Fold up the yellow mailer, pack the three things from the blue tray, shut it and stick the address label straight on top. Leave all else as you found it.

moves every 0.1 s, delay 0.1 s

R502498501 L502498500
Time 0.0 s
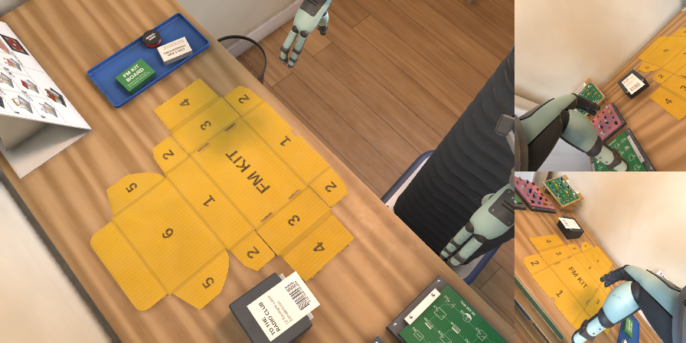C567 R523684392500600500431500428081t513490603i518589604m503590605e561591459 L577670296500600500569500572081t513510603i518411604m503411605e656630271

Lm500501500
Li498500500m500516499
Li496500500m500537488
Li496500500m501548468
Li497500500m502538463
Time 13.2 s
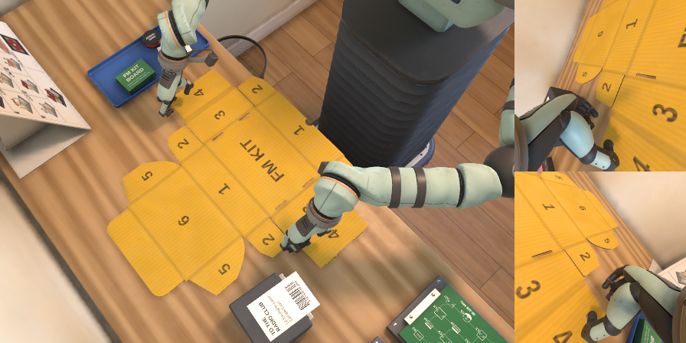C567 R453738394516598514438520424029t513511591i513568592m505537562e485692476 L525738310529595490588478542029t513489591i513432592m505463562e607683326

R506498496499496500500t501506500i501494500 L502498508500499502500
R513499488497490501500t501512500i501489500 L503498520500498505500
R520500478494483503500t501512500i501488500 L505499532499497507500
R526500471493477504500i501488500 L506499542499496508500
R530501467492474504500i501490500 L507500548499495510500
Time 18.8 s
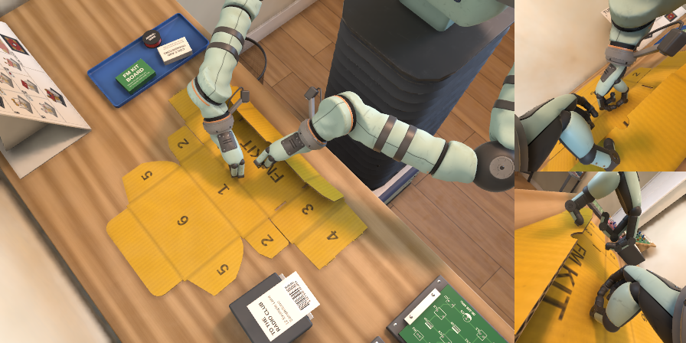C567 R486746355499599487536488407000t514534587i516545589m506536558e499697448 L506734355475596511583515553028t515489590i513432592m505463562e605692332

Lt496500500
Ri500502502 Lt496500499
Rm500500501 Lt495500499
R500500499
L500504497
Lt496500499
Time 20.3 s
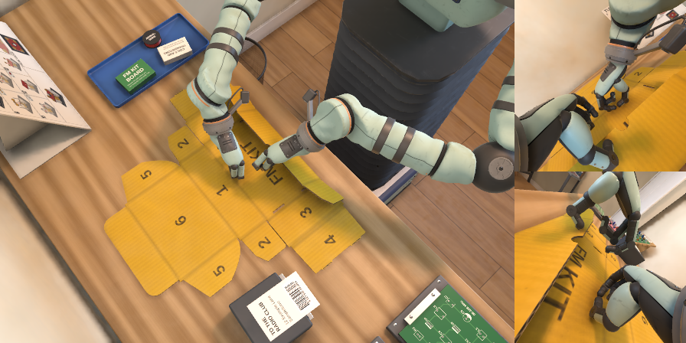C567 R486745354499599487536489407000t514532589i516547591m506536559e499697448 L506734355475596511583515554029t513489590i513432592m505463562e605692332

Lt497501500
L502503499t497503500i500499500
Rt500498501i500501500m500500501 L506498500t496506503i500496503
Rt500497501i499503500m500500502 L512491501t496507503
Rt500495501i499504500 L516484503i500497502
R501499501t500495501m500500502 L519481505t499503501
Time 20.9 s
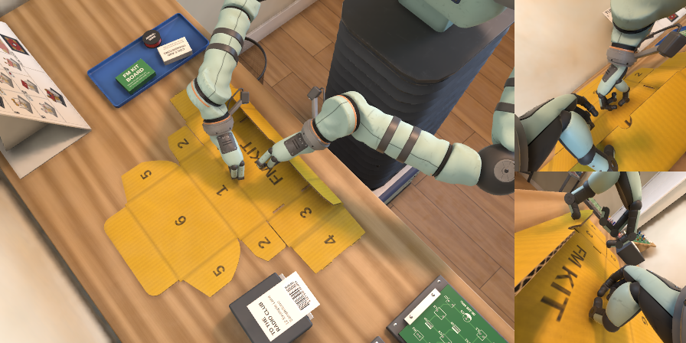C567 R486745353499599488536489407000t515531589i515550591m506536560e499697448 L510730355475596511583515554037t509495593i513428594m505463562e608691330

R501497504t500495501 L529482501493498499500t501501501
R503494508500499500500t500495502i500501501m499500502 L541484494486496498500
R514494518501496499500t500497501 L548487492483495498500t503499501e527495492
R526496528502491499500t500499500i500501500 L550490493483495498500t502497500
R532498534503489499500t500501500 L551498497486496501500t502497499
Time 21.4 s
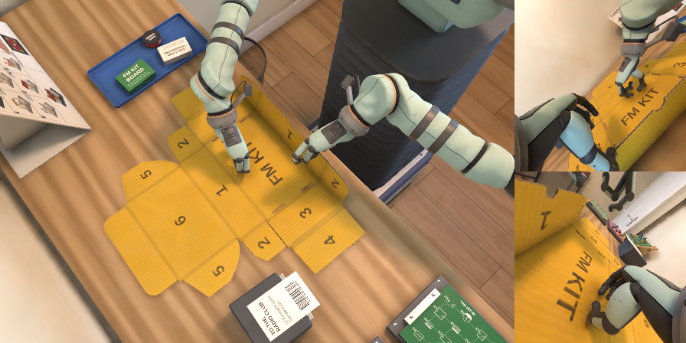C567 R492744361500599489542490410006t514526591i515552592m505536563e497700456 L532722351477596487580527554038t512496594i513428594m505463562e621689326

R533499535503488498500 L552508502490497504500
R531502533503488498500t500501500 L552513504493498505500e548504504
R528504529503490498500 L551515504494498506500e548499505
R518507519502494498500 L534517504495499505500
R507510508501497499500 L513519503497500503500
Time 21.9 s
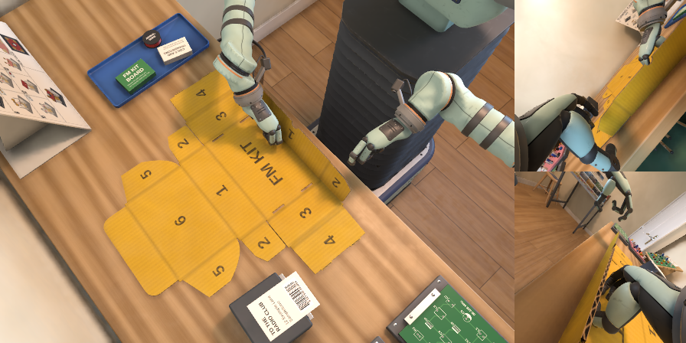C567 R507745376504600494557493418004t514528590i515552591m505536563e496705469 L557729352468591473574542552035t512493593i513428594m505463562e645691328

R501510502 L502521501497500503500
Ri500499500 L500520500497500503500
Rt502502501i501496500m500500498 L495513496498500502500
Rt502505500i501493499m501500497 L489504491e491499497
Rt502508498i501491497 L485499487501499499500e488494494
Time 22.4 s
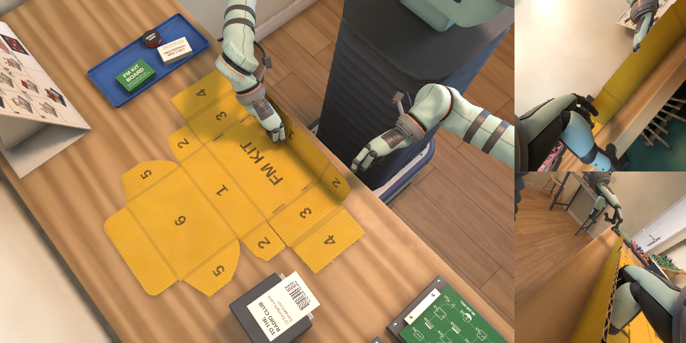C567 R507746377504600494558493419002t513529587i516550589m505536561e496705468 L555737350464588469572547550035t512493593i513428594m505463562e645694330

Rt502506499i501494498m500500497 L485498486e489493493
Rt501503501i500497500m500500497 L485497487502500497500
Rt501500502i500501502 L485496488504500495500
Rt501498503i499503503m500500497 L482495490507500493500
Rt501497503i499504503 L479495492509500490500
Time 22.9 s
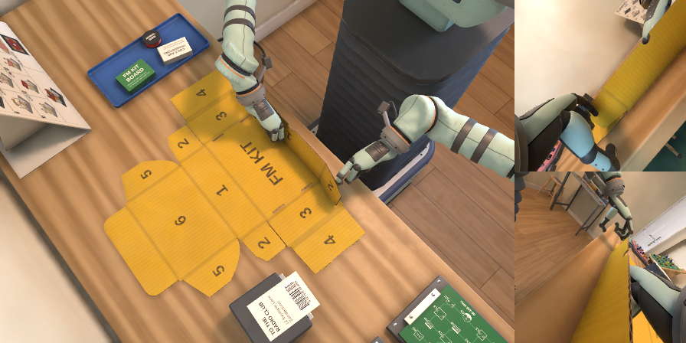C567 R507746377504600494558493419000t514533586i516545587m505536557e496705468 L546736344471593475575538554035t512493593i513429594m505463562e638690326

Rt501496504i499505504 L478495496510500487500
Rm500501500 L477493501512500487500e467485493
Rt501495504i499506504m500501501 L477493506512500487500
Rm500500502 L478494510511501488500
Rm500500503 L486495509507501492500i500499500
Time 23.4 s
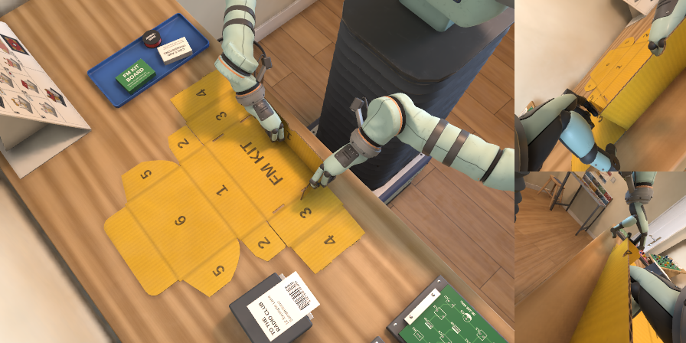C567 R507746377504600494558493419000t514533586i516545588m505537557e496705469 L534734345494600496581507558035t512493593i513428594m505463562e620684324

L495497504
Rm500500502
Rm500500502
hold
hold
Rt501495504m500500501 L493499506501500498500t500497498i500503497
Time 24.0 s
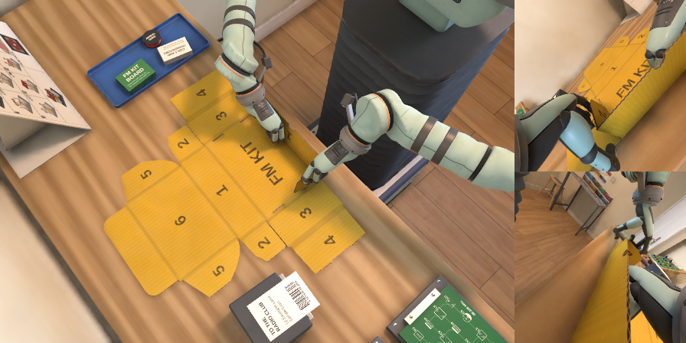C567 R507746377504600494558493419000t514533586i516546588m505537560e496705469 L533734346497600498581504558036t513493593i513428594m505463562e618683324

L486498512502500497500t500494497i500505497
Ri499506504 L485498515502500498500
L488499515i501504499m500500501
L491499515i501505500
L493499513t501500500i501505500
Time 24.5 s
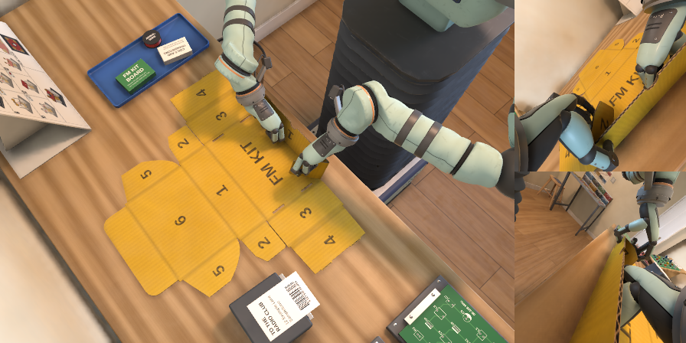C567 R507746377504600494558493419000t514533586i516546588m505537561e496705469 L527734353500600500581500558027t512488591i513433591m505463562e609685327

L496499511i500505500
Rm500500501 L497499509i500505500
L498498507i500505500
L500499506i501505500
L501499505i501505500
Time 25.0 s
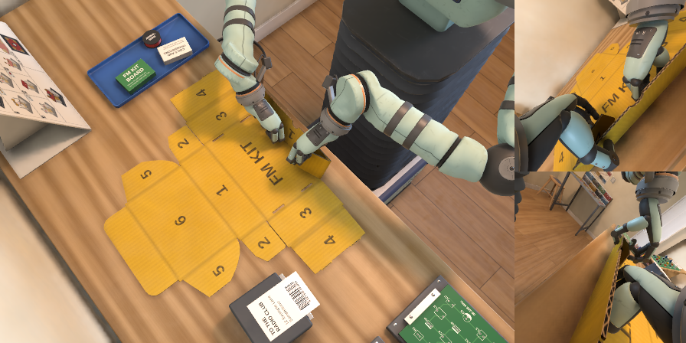C567 R507746377504600494558493419000t514533586i516546588m505537562e496705469 L525733358500600500581500558024t513488591i514441591m505463563e606687328

L502499504i501505500
Li501505500
L501499501i500505500
Li500505500
Lt500497499i500501499m500500499
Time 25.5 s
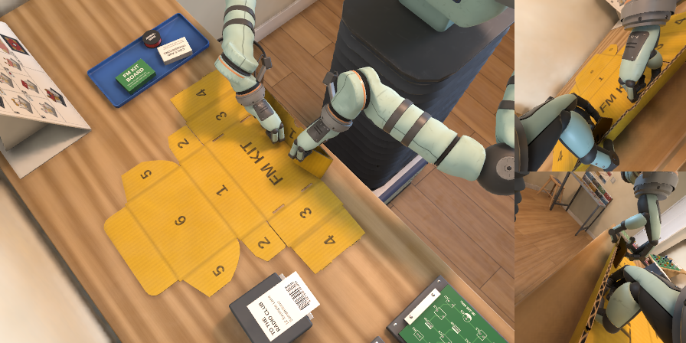C567 R507746377504600494558493419000t514533586i516546588m505537562e496705469 L526734359500600500581500558021t513488591i515448592m505463563e605687329

Lt500494499i501503498m500500497
Lt500493499i501503498
Li500504498m500500497
Lt501495500i501505499m500500497
Lt501496499i501505499
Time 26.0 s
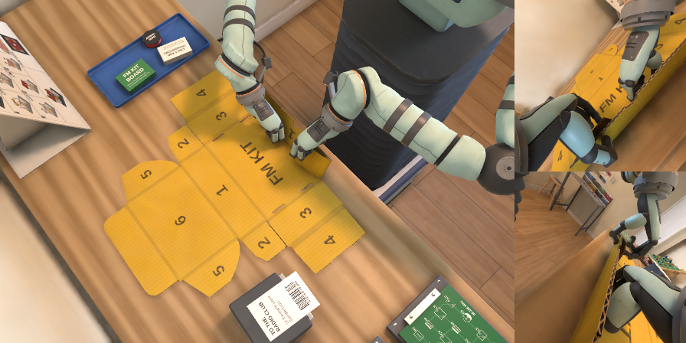C567 R507746377504600494558493419000t514533586i516546588m505537562e496705469 L526734359500600500581500558012t513482590i515451590m505463559e606687329

Lt501496499m500500497
Lt500496499i500504499
Lt500499500i500501500m500500499
Lt500502500i500498500m500500501
Lt500503501i500497500m500500502
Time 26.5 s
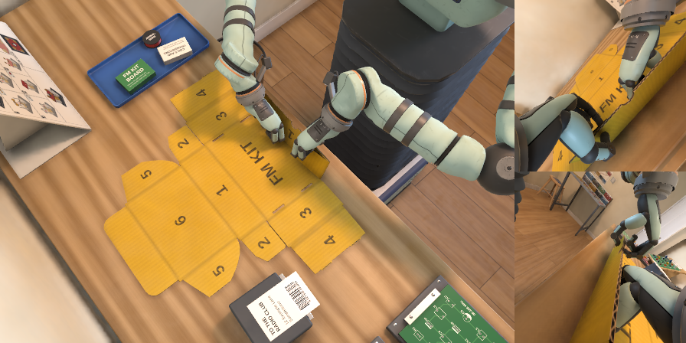C567 R507746377504600494558493419000t514533586i516546588m505537562e496705469 L526733359500600500581500558007t514478590i516455590m505463556e606687329

Lt500504501i500497500
Lt500504500i500497500
Lt500504500i500497500
Lt498508500i498485501m500500502
Lt499511504i497478501m500500503
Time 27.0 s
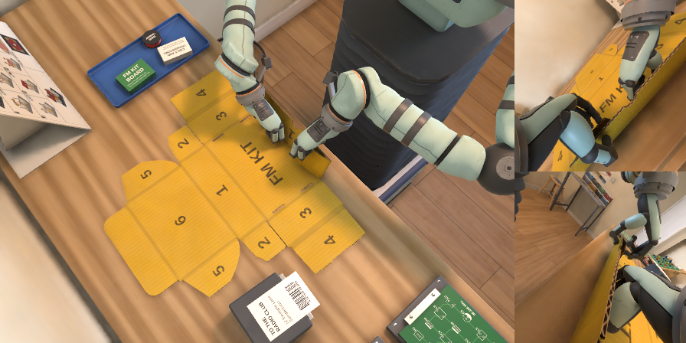C567 R507746377504600494558493419000t514533586i516546588m505537562e496705469 L526734359500600500581500558015t514484590i516450590m505463558e606687329

Lt499509503i496479500m500501503
Lt500504501i498491500m500500502
Lt500499498i499500500m500500503
Lt499497498
Lt500496498
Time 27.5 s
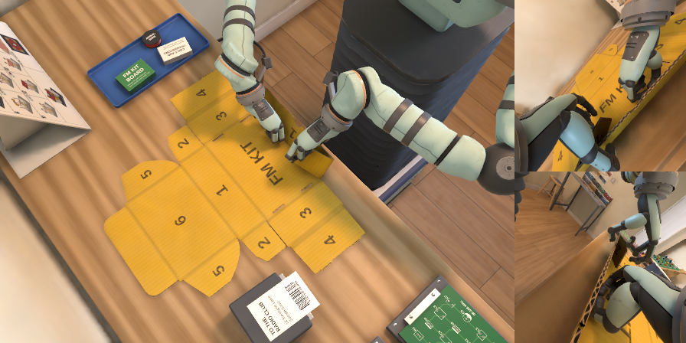C567 R507746377504600494558493419000t514533586i516546588m505537562e496705469 L526733359500600500581500558033t513492592i513431591m505463562e605687329

hold
L500495500
L499489499
L498482496499503500500e499487494
L497478491499507501500e504482490
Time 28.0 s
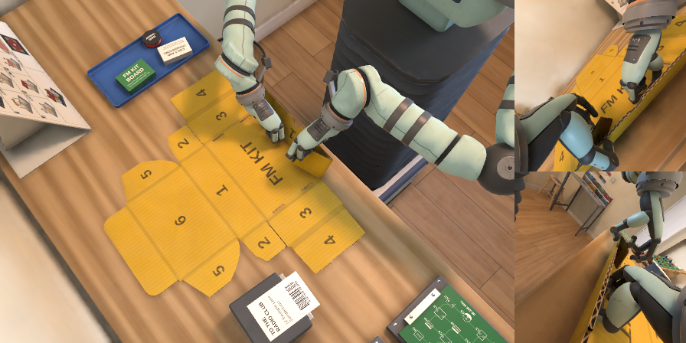C567 R507746377504600494558493419000t514533586i516546588m505537562e496705469 L525731359500600500582500558029t513489591i513432591m505463563e605684327

L497481484498514503500m500500499
L497490477497522504500
R500502500 L497496473497527504500
R498494499500502500500 L497498471497528505500
R488491492499506501500 L497499471497528505500
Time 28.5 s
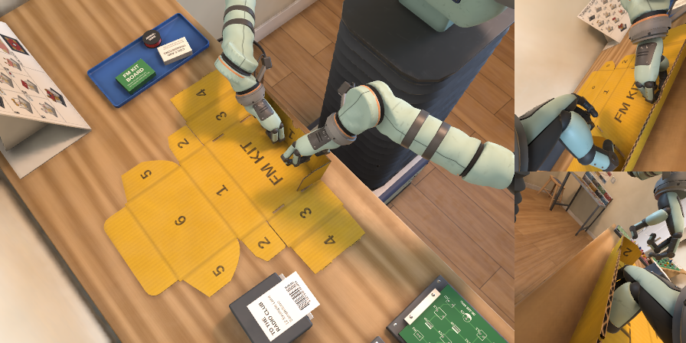C567 R507746377504600494558493419000t515531588i516549590m505537562e496704469 L523724348493600497597507524029t513489590i513432591m505463563e617676321

R473493482497512502500 L497499472496528505500
R466498478496515502500t499498501i499501500m500500501 L497500473495528505500
R466502479496515502500 L495502472494528506500
R474506484497512502500t500499500 L492507470492527506500
R489509493498506501500 L489512469490526506500
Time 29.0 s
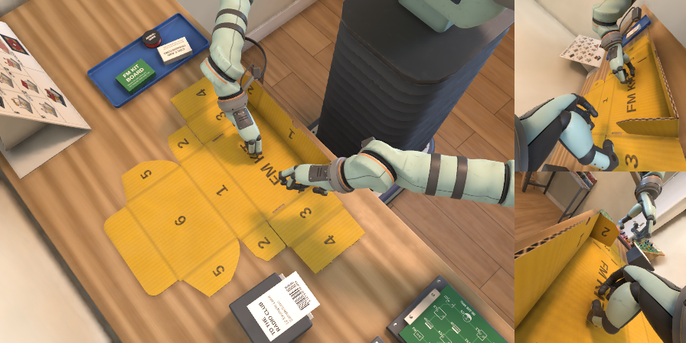C567 R491745366500599489538490408005t515527590i515552592m505537562e496702462 L520726331481598494594516471029t513489590i513432591m505463563e620669319

R497510499 L488519469488526507500
Rt499498502 L486524469486525507500
Rt499498503 L485525472486522507500
L487522477488518506500
Rt498498504 L492514485492512503500
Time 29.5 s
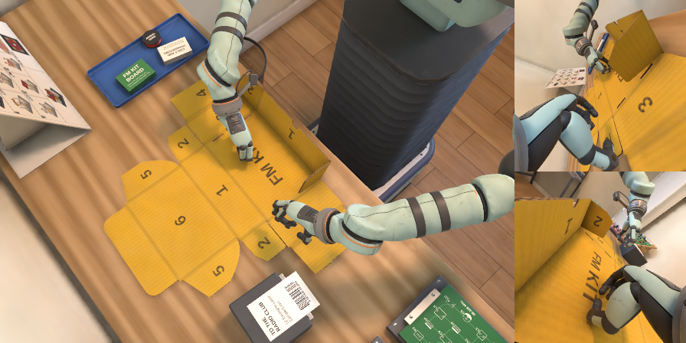C567 R490746365499599488536489407004t516528588i515552591m505537563e496703462 L513737314464592485569515429029t513489590i513432591m505463563e607685327

Ri500500502 L496505494496506501500
Rt498497505
Rt497497505
hold
Rt497497506 L499500500
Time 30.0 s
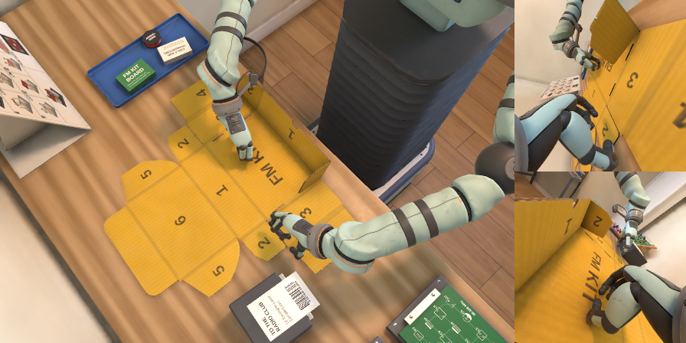C567 R490745365499599488535489407004t516528589i515552591m505537563e496703462 L511739311461591483563513423029t513489590i513432591m505463563e605686328

R499510501500500500500t496496506
R499509500500502500500 L497503499
R499509500500504500500t496495506 L494507497500501500500
Ri499500501 L492510496500503500500
Rt496494506 L491511496500503500500
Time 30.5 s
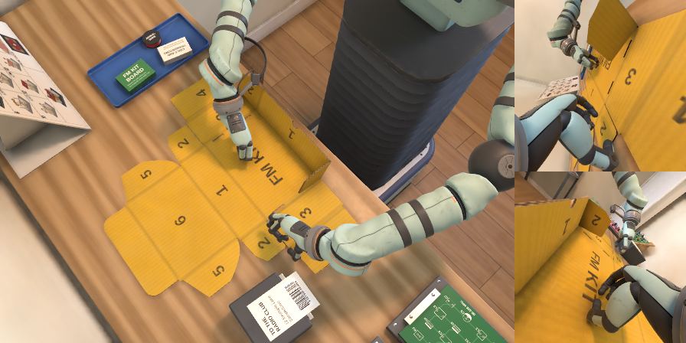C567 R490745365498599488532489406003t515528590i515552592m505537563e496703462 L509742311461590484561513422029t513489590i513432591m505463563e599687331

L493510499
Rt496493506 L496507501
L496504504
Rt495493505 L495503505
Rt496492505i500501500 L495503505t502501500
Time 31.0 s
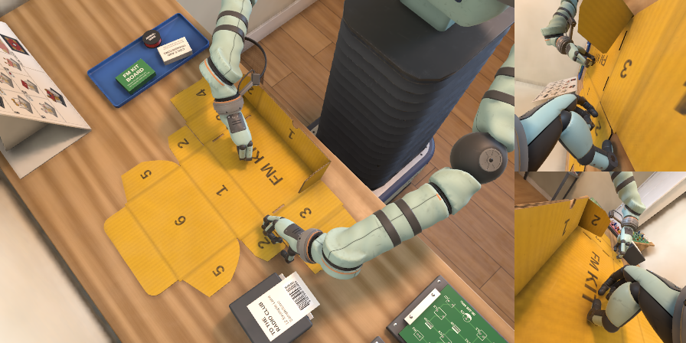C567 R490745365498599488532489406003t515528590i515552593m505537563e496703462 L507745312460590484560513421028t511488590i513432591m505463563e595687334

Rt496492505 L495502504
Ri500501499 Lt503500500
Rt496492505i500500499 L497501503
L497498503t503499500
L497495502
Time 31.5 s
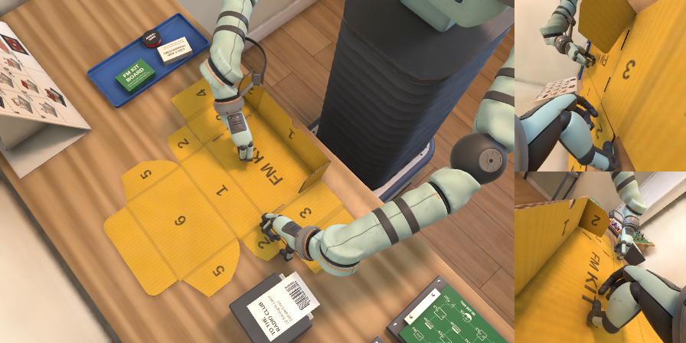C567 R490745365498599488532489406005t514527590i515552592m505537563e496703462 L506745312461591484560512421030t512491591i513432591m505463563e595687333

L497491503
L497487504t502497499
L496485505t501497499
L495483507t501496498
L493481510
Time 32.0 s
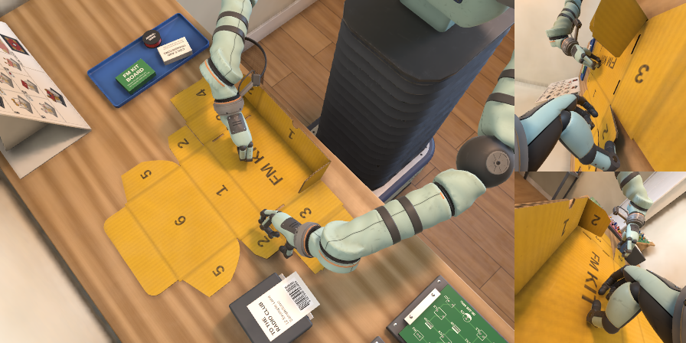C567 R490745365498599488532489406005t515527590i515552592m505537563e496703462 L505738313460590484560513421031t513491592i513432591m505463563e597685331

Rt496493505 L490482513t501496498e500489495
L487484515t502496498e497490497
L486487518501501500500
L485491519502501501500
Rt497494505 L484496519503501501500t503497499
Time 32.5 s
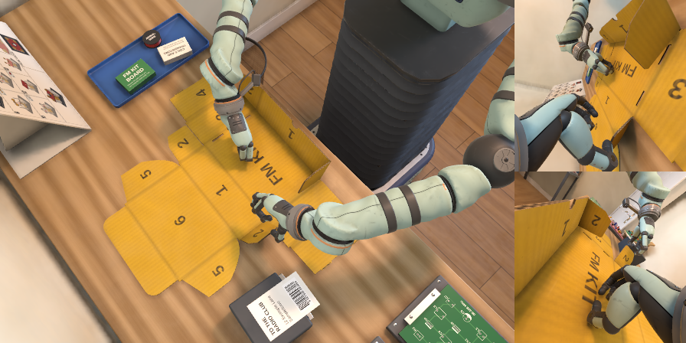C567 R490745365498599488532489406005t514527590i515552592m505537563e496703462 L500728320460590485560513421027t512487590i513432591m505463563e596680329

L482502521503501502500t503499499
L482509523503502502500t504501500
Rt497493504 L483517521504502502500
Rt498492504 L486523517504501502500t506506502
L488522513503501503500t505506501
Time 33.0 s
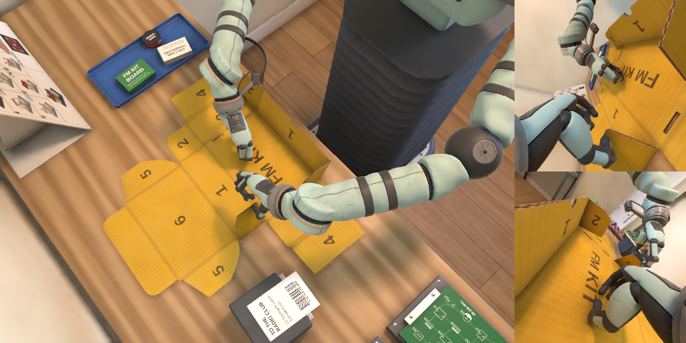C567 R490745365499599488532489406004t515528589i515552591m505537563e496703462 L492733331457590491557519420026t514486590i513432591m505463563e589684335

R499509500 L491517511503501503500t502505501
L493514509503501502500
L495512507502501502500t499503500
L496510505502501502500
L497509503502501502500t498500500
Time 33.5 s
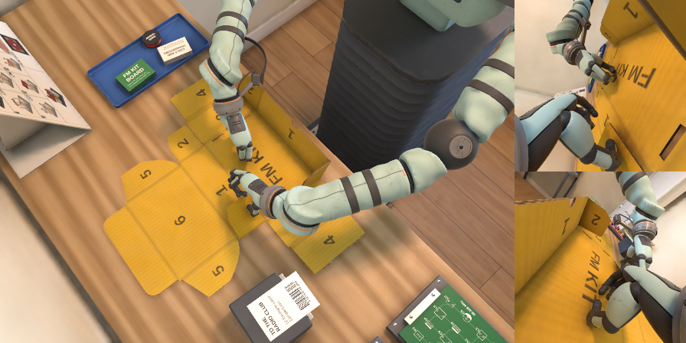C567 R490745365498599488532489406005t515527589i515552591m505537563e496703462 L488741336453588496554525420031t516491591i513432591m505463563e584689342

L498506502501501501500
Ri500500501 L499506501t498500499
Rt497493504 L498506501t499500499
Rt498494504 Lt499500500
L497505501
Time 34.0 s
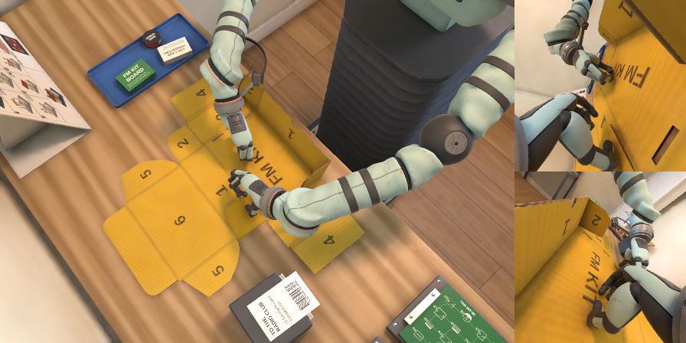C567 R490745365498599488532489406005t514526589i515552592m505537563e497703462 L488742336452588497553526419029t512489590i513432591m505463563e583689343

L497503500
L499495498t501501500
Rt499495503 L501484496
L505476492
Rt498496503 L508475491t501500500e514489483
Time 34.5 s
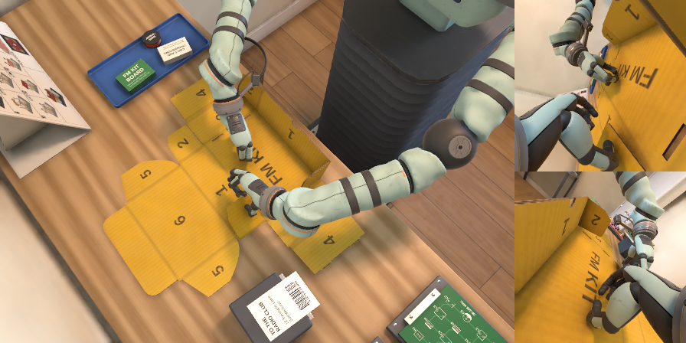C567 R490746365499599488532489406005t515526588i515551591m505537563e496703462 L489736334452588497553526420029t513489591i513432591m505463563e586688340

L509475490
L508477490
Rt498497503i499501502 L505487494
Rt498497502
Ri499502502
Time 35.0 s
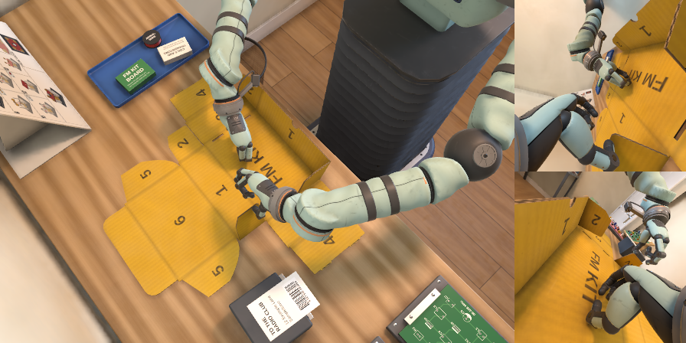C567 R490746365499599487532489406005t515526588i515551591m505537563e497703462 L492727330452588497553526419029t513489591i513432591m505463563e591683334

Rt498498502
Lt499500500
hold
L499500500
Rt499499502 L498500500
Ri499503503
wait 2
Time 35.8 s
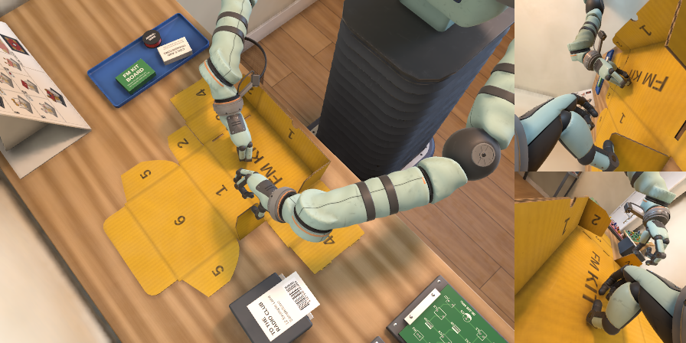C567 R490746365499599487532488406005t515527588i515552591m505537563e497703462 L492727331452588497553526419029t513489591i513432591m505463563e591683334

R499494503500503501500t498491502i498511502 L501498508500498495500t501494500i501505501
R500479506500507501500t496483504i497519502 L503497516500496490500t501489500i501511501
R502460508498510501500t496482504i497521500 L508497522500496488500t502488500i502512501
R505450512497513502500t500489503i499513501 L514499527501496487500i501512500
R509459519497520502500t501493502i500505501e496501520 L518501528502496486500t501495500i501506500
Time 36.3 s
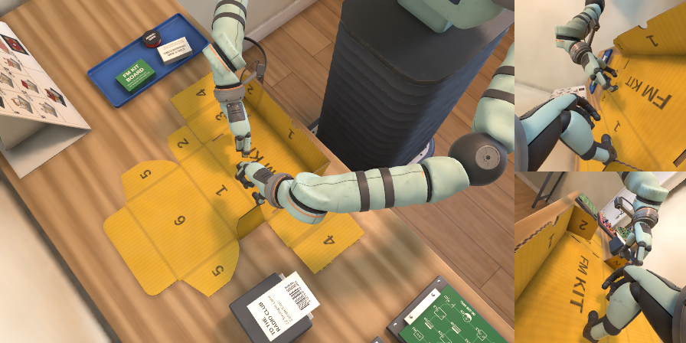C567 R490731368494599486518487402033t511509593i512573593m505537563e492700469 L495728339468595495562517423013t514479591i515444592m505463563e593679330

R512475524496526501500t502497501i501499501e506514522 L521504528503496487500t500497500i500504500
R513488526495529500500e515522521 L523508526504498489500t500496500e506492494
R513495527495530500500i500499500 L525511524504499491500t500503499i501504498m500500499
R513498527495530500500 L525514522504499492500t500502500i500501500m499500500
R514499528495529500500 L524517520505500493500t500500499i500501499m499500500
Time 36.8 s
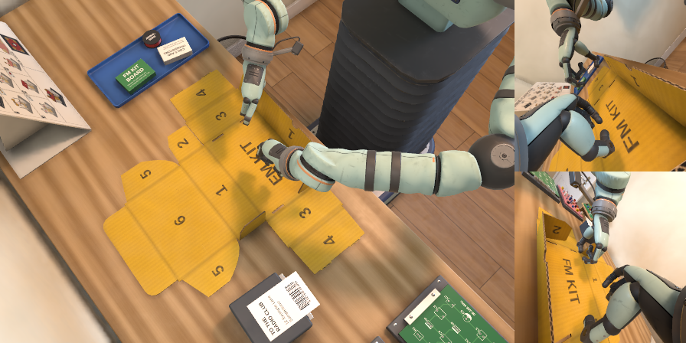C567 R496724382485597482466478409035t513507594i513572594m505537563e501712480 L508733353488599500568508427008t514477590i515449591m505463562e598675327

R514500533494528501500 L522519518504500495500t500495498i500504498m500500499
R514502540494526502500 L518521515503500496500t500499500i500499500m501500500
R512507547493519503500 L513521511502500497500t500499500i500501500
R510510551493511505500 L509519508502500498500t500499501i499497501m500500501
R508510546495506505500e513496554 L505515505
